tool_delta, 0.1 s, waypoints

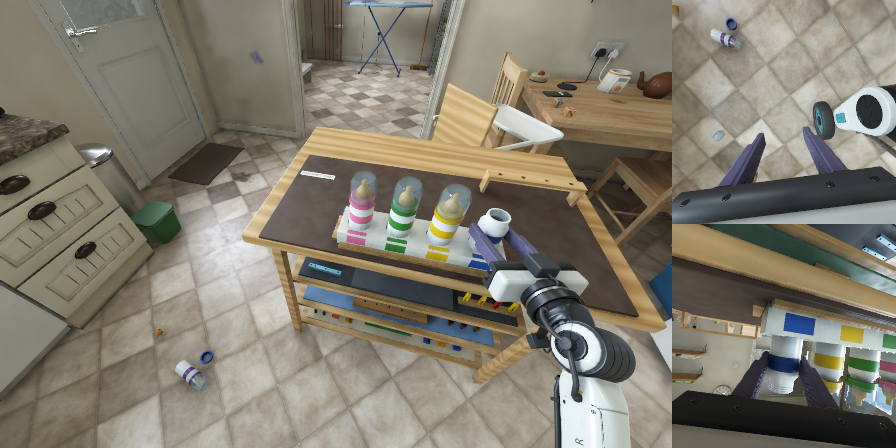R 319 398 367, 0 20 98, -100 0 0, 53. L -392 828 -73, -1 100 -1, 100 1 0, 69. Base. Head 0 46. Camera 1351, 0 72 70, 100 0 0

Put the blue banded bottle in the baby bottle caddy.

R508500502500501500487 L499500500499500501500 B500500500 E500501
